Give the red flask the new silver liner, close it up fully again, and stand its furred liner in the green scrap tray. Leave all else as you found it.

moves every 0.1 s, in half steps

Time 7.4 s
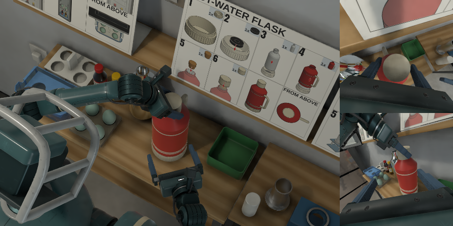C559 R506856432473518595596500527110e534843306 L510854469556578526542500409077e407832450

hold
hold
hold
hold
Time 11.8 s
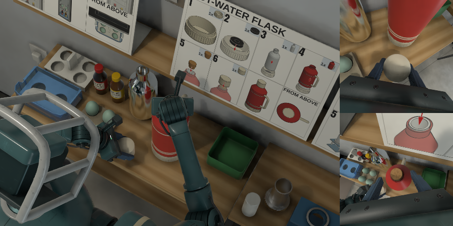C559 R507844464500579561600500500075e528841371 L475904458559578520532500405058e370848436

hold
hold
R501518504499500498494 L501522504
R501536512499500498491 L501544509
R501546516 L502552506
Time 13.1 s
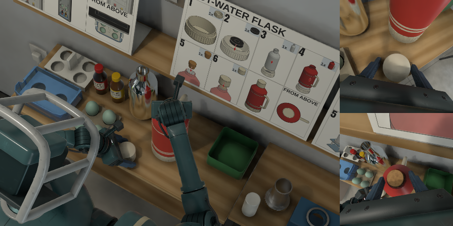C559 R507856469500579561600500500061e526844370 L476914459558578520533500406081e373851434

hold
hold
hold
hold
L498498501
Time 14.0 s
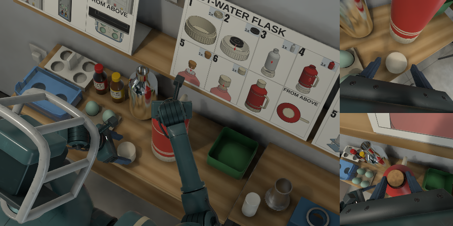C559 R507856469500579561600500500050e526844370 L471904458559578521533500406081e367848435

R501494502 L472440490
R501488502 L481454494
R500484500 L491476497
R498480501
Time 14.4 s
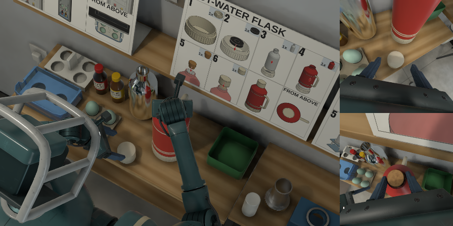C559 R507854469501580560600500500050e526843371 L468897457558579520533500406081e362844437

R497484499
L500500500
R501490497
hold
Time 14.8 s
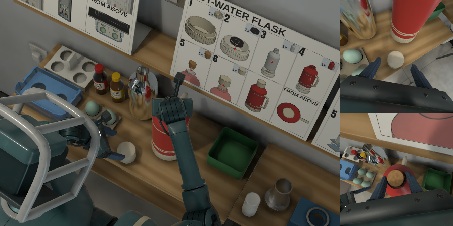C559 R507853469500580560600500500050e526842371 L468897457558579520533500406081e361844437

hold
hold
hold
L499500498
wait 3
R488496482
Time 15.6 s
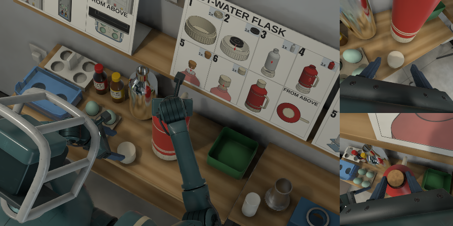C559 R507853469500580560600500500050e526842371 L468897457558579520533500406081e361844437

R475496464
R469496451
R472496451503500501500e494522473
R473500458
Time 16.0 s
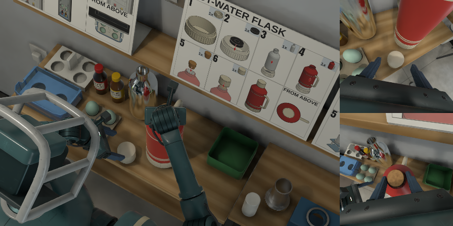C559 R503853462500580560600500500050e526846366 L468897457558579520533500406081e361844437

R474504462
R486508476
R493518490500500500515
R499512498500500500512
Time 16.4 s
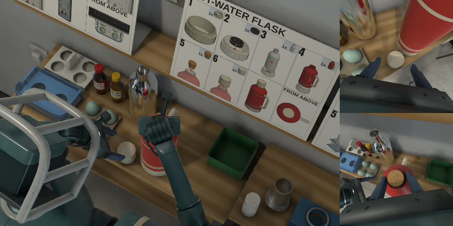C559 R499855455500579562600500500056e525849362 L468897457558579520533500406081e361844437

hold
hold
R502500499
R500492500
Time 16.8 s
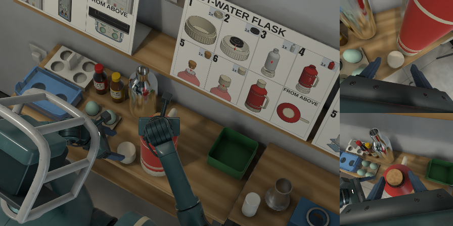C559 R498856455500579561600500500062e525849362 L468897457558579520533500406081e361844437

R501480502e514484510
R501476502e521478513
R500480500e520480511
R499488498
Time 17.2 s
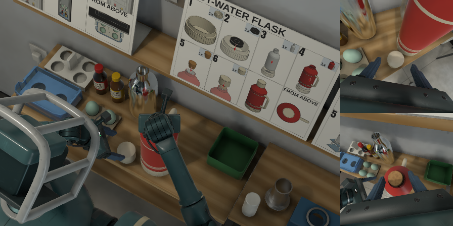C559 R498851455500579561600500500062e528845364 L468897457558579520533500406081e361844437

R500494500
hold
R500500500500500500463
hold
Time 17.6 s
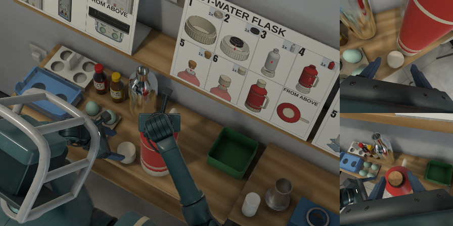C559 R498851455500579561600500500054e529845364 L468897457558579520533500406081e361844437

hold
R500502500
hold
hold
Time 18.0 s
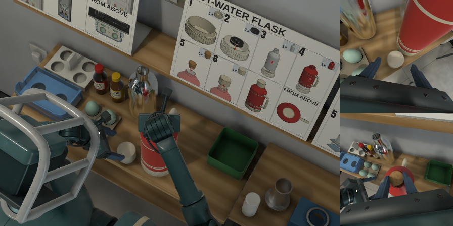C559 R498851455500579561600500500035e529845364 L468897457558579520533500406081e361844437

R500498500
R501486502
R501470502
R501458502e516474520
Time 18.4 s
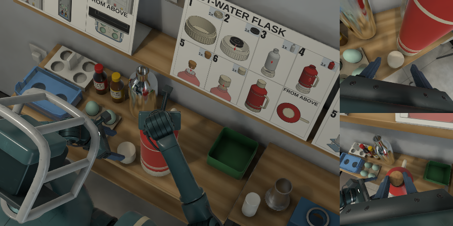C559 R499847455500579561600500500035e529844366 L468897457558579520533500406081e361844437

R498458501e525466522
R500472500e519474514
Re508490504
hold
